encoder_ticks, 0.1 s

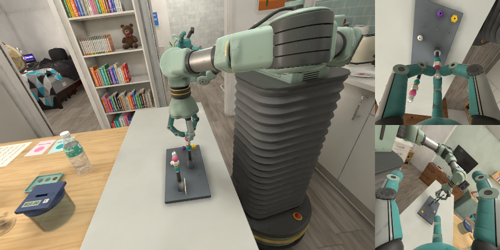R joints 41 36 -1 113 -83 99 -160, 397 -148 377, -10 99 -7, 98 11 13, 142, tips 0 -82 147, 71 41 147, -71 41 147. L joints 103 34 -108 95 -108 95 -114, 526 177 156, -1 0 -100, -81 -58 0, 9, tips 0 12 131, 11 -6 131, -11 -6 131. Torso joints 393. Base. Camera 611 660 492, -16 -85 -51, -96 25 -11
2511,2462,2039,3334,1099,3175,229,142,0,-82,147,71,41,147,-71,41,147,3224,2431,823,3126,818,3127,745,9,0,12,131,11,-6,131,-11,-6,131,393,0,0,2048

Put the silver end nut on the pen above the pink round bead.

2511,2462,2039,3334,1099,3175,229,142,0,-82,147,71,41,147,-71,41,147,3244,2426,791,3129,844,3100,380,0,0,9,129,6,-4,128,-5,-3,127,393,0,0,2048
